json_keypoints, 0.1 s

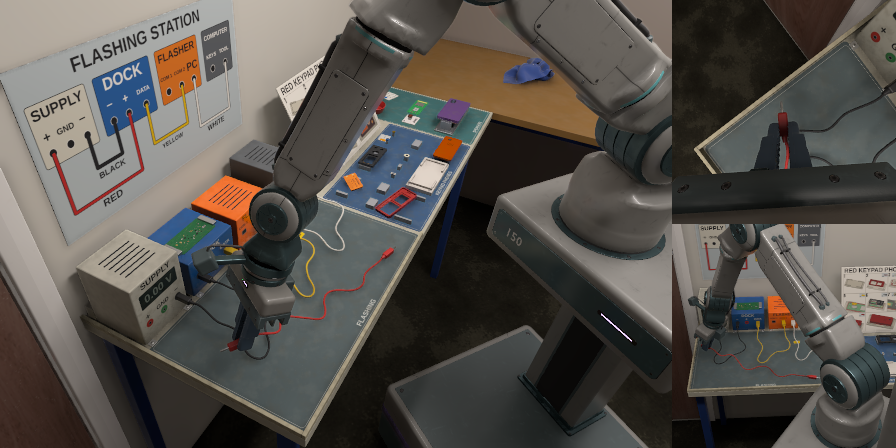R 616 -119 75, 32 4 -95, 8 -100 -1, 9. Base. Camera 720 322 666, -37 -67 -64, -89 45 5
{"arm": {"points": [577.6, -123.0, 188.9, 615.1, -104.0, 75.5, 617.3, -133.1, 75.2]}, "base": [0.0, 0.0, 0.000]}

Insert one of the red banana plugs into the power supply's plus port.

{"arm": {"points": [596.0, -129.1, 194.5, 636.1, -122.1, 81.2, 634.3, -142.0, 81.1]}, "base": [0.3, 0.0, 0.000]}
